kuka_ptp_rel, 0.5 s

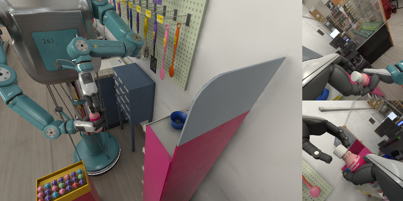R joints 53 4 -107 36 -138 -53 -63, 473 94 69, -31 95 5, 95 30 7, 0, tips 40 47 118, 18 35 103, 5 30 81. L joints 64 20 -71 103 31 -93 71, 483 47 151, 0 0 -100, -100 -1 0, 46, tips 17 -16 124, 21 -78 125, 3 -76 125. Torso joints 626. Camera 981 17 581, -64 40 -66, 49 87 5

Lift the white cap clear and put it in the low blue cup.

R: PTP_REL {A1 0.00, A2 -0.01, A3 -0.01, A4 -0.05, A5 -0.01, A6 -0.05, A7 0.04}
L: PTP_REL {A1 2.50, A2 8.38, A3 1.37, A4 -8.48, A5 35.28, A6 27.81, A7 -64.27}
L: GRIP(44.8)
L: SET_thumb({thumb_x -0.4, thumb_y -1.1, thumb_z 0.1})
L: SET_index({index_x 0.2, index_y 1.0, index_z 0.0})
